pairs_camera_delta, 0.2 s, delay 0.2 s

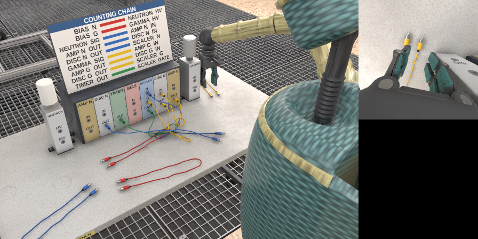R 146 -186 1761, 5 85 53, -93 23 -28, 45. Camera 961, -3 -81 -59

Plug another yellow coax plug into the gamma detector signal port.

position x=-1 y=+25 z=+23 rotation rx=+0.0 ry=+0.4 rz=+0.3 grip=-22
